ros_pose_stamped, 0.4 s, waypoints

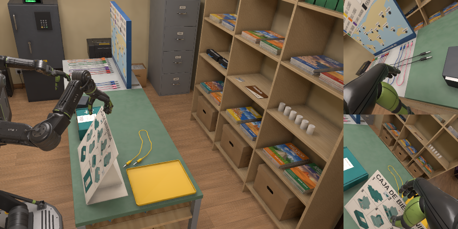R 521 -163 1164, -14 2 -99, 94 31 -13, 60, tips 15 9 125, 21 85 126, 4 84 126, -12 85 122, -27 87 109. L 382 576 968, 14 9 -99, -83 -52 -17, 96, tips 15 13 123, 21 -105 124, 4 -107 126, -13 -107 121, -28 -104 102. Base. Camera 376 -1385 1899, 34 78 -52, 93 -36 7
right_pose: {position: {x: 0.5213, y: -0.1631, z: 1.1642}, orientation: {x: -0.586, y: -0.807, z: 0.035, w: 0.064}}
right_gripper: {position: 0.0601}
right_thumb: {thumb_x: 0.0150, thumb_y: 0.0093, thumb_z: 0.1247}
right_index: {index_x: 0.0215, index_y: 0.0846, index_z: 0.1257}
right_middle: {middle_x: 0.0041, middle_y: 0.0843, middle_z: 0.1256}
right_ring: {ring_x: -0.0125, ring_y: 0.0847, ring_z: 0.1216}
right_little: {little_x: -0.0275, little_y: 0.0870, little_z: 0.1093}
left_pose: {position: {x: 0.3817, y: 0.5760, z: 0.9682}, orientation: {x: -0.872, y: 0.482, z: -0.039, w: 0.074}}
left_gripper: {position: 0.0960}
left_thumb: {thumb_x: 0.0152, thumb_y: 0.0126, thumb_z: 0.1229}
left_index: {index_x: 0.0208, index_y: -0.1049, index_z: 0.1245}
left_middle: {middle_x: 0.0036, middle_y: -0.1065, middle_z: 0.1256}
left_ring: {ring_x: -0.0130, ring_y: -0.1066, ring_z: 0.1212}
left_little: {little_x: -0.0281, little_y: -0.1041, little_z: 0.1024}
base: {forward: 0.0000, left: 0.0000, turn_left: 0.000}

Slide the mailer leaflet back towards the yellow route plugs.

right_pose: {position: {x: 0.4521, y: -0.1603, z: 1.1744}, orientation: {x: -0.435, y: -0.896, z: -0.083, w: -0.024}}
right_gripper: {position: 0.0604}
right_thumb: {thumb_x: 0.0150, thumb_y: 0.0087, thumb_z: 0.1246}
right_index: {index_x: 0.0209, index_y: 0.0849, index_z: 0.1260}
right_middle: {middle_x: 0.0041, middle_y: 0.0845, middle_z: 0.1256}
right_ring: {ring_x: -0.0125, ring_y: 0.0844, ring_z: 0.1219}
right_little: {little_x: -0.0277, little_y: 0.0869, little_z: 0.1096}
left_pose: {position: {x: 0.3817, y: 0.5759, z: 0.9682}, orientation: {x: -0.872, y: 0.482, z: -0.039, w: 0.074}}
left_gripper: {position: 0.0954}
left_thumb: {thumb_x: 0.0156, thumb_y: 0.0135, thumb_z: 0.1222}
left_index: {index_x: 0.0207, index_y: -0.1053, index_z: 0.1246}
left_middle: {middle_x: 0.0036, middle_y: -0.1067, middle_z: 0.1256}
left_ring: {ring_x: -0.0129, ring_y: -0.1058, ring_z: 0.1219}
left_little: {little_x: -0.0280, little_y: -0.1043, little_z: 0.1025}
base: {forward: 0.0000, left: -0.0001, turn_left: -0.001}
